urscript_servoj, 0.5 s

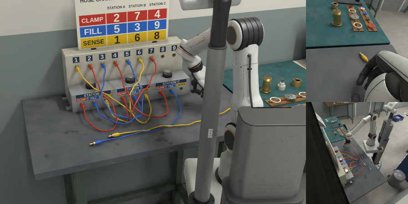R joints -21 7 117 -53 74 130, 557 59 47, 37 13 -92, -25 -94 -24, 10, tips 24 45 154, 25 89 156, 9 62 105, -14 57 94, -30 55 85. Torso joints 451. Base. Camera -1064 387 926, 87 -5 -49, -5 -100 2
servoj([-0.3587, 0.1212, 2.0356, -0.9265, 1.2836, 2.2757])
rq_move(237)
set_thumb([0.024, 0.045, 0.154])
set_index([0.025, 0.089, 0.156])
set_middle([0.009, 0.062, 0.105])
set_ring([-0.014, 0.057, 0.094])
set_little([-0.030, 0.055, 0.085])
set_torso([0.451])
set_base([0.000, 0.000, 0.0000])

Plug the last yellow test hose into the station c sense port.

servoj([-0.3085, 0.2185, 1.9783, -1.0565, 1.5619, 2.4115])
rq_move(234)
set_thumb([0.024, 0.044, 0.154])
set_index([0.025, 0.090, 0.156])
set_little([-0.030, 0.056, 0.084])
